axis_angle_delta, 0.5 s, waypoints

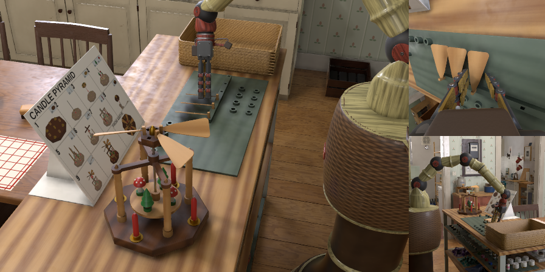R 632 -189 40, -10 40 -91, 12 -90 -41, 44. Base. Camera 308 1301 907, 17 -80 -57, -97 -22 2

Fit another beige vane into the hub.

position: 0.0 0.1 0.0; rotation: -0.35 -0.94 -0.02 0.4; gripper: 0.0
base: 0.0 0.0 0.0
